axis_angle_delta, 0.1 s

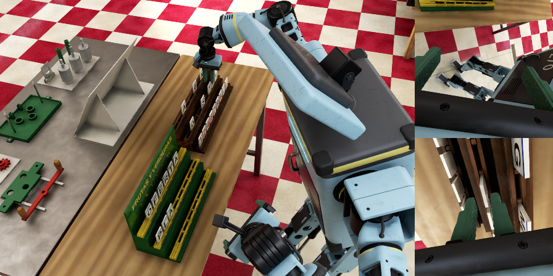R 273 -684 132, 0 0 -100, 89 -46 0, 20. L 320 211 414, 3 -70 -71, -74 -49 46, 110. Base. Camera 448 701 1253, -7 -68 -73, -99 16 -4

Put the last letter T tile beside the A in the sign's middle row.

right position: 0.0 0.0 -0.4; rotation: -0.84 0.02 0.54 0.5
left position: 0.0 0.0 0.0
base: 0.0 0.0 0.0
